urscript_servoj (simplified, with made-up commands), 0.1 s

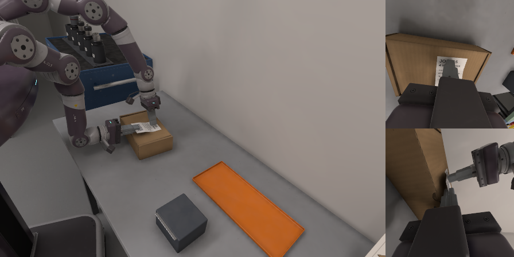R joints -52 84 32 70 38 -88 -86, 454 91 92, 97 23 -12, 12 2 99, 0. L joints -3 58 29 66 30 21 -11, 534 121 92, 12 -19 -97, 21 -95 21, 0. Torso joints 856. Base. Camera 375 -708 683, 32 74 -59, 94 -33 9
right: servoj([-0.9099, 1.4709, 0.5625, 1.2214, 0.6717, -1.5373, -1.4956])
right: rq_move(254)
left: servoj([-0.0600, 1.0063, 0.5143, 1.1562, 0.5161, 0.3752, -0.1856])
left: rq_move(255)
set_torso([0.856])
set_base([0.000, 0.000, 0.0000])

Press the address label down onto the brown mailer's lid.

right: rq_move(255)
left: servoj([-0.0602, 1.0054, 0.5157, 1.1558, 0.5189, 0.3735, -0.1886])
set_base([0.000, 0.000, -0.0002])
